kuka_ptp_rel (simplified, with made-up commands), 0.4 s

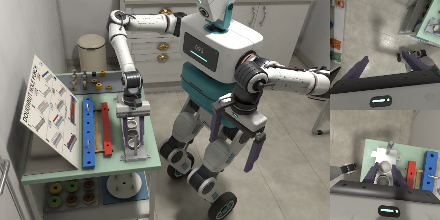R joints 102 14 -113 91 -82 51 11, 493 45 36, 15 30 -94, 89 -45 0, 49. L joints 148 60 -130 80 114 -107 14, 430 449 300, 0 0 -100, 0 -100 0, 128. Torso joints 298. Base. Camera 998 816 972, -50 -59 -64, -79 61 6

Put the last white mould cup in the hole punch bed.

R: GRIP(61.8)
